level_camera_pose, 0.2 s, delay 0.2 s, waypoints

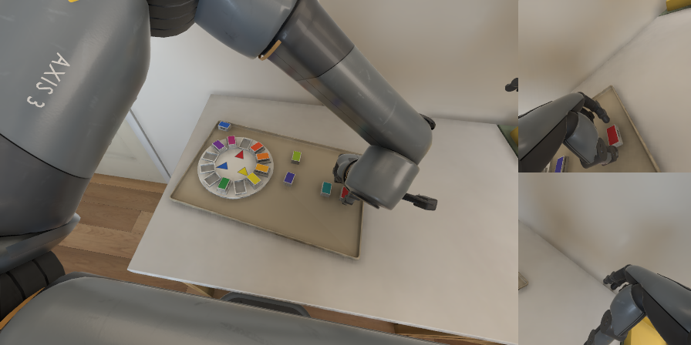R 490 249 320, 0 100 0, 17 0 99, 96, tips 17 -13 122, 29 106 123, 6 107 125, -18 107 121. L 210 456 270, 0 100 0, -23 1 -97, 26, tips 17 -17 124, 26 -75 125, 6 -44 74, -13 -40 66. Camera 1275, 0 82 57, 100 0 0
R623562330500600500517500599096t500500500i500500500m500500500r500500500 L553614318500600500477501403026t500500500i500500500m500500500r500500500

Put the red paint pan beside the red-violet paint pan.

L553618318500600501477501403023t500497500i500503500
